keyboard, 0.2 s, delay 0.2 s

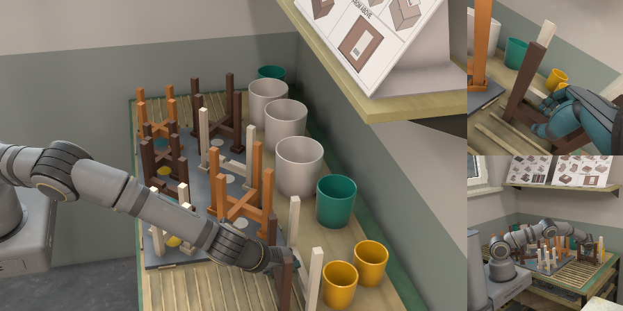R 88 852 746, 2 95 31, 98 -7 17, 25, tips 13 21 105, 20 58 106, 6 58 105. Base. Camera 929, 0 59 81, 100 1 0

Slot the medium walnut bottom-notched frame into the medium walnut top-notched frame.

-
